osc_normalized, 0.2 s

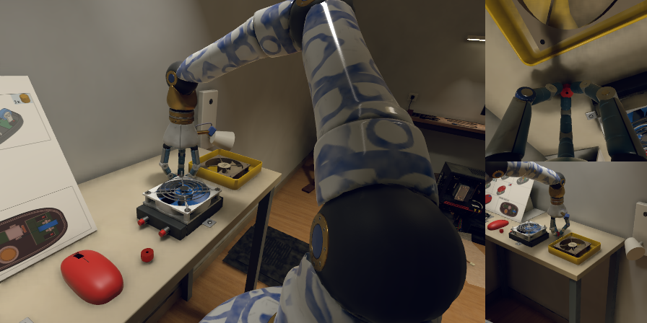R 450 -341 25, 0 0 -100, -46 89 0, 14, tips 0 -15 146, 14 8 145, -13 7 146. Base. Camera 132 204 342, 25 -89 -38, -94 -31 11

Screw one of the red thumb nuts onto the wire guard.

[0.001, 0.000, 0.168, 0.003, 0.002, 0.028, 0.99, 0.000, 0.007, 0.000, -0.006, -0.007, 0.000, 0.008, -0.001, 0.000, 0.000, 0.000, 0.000]
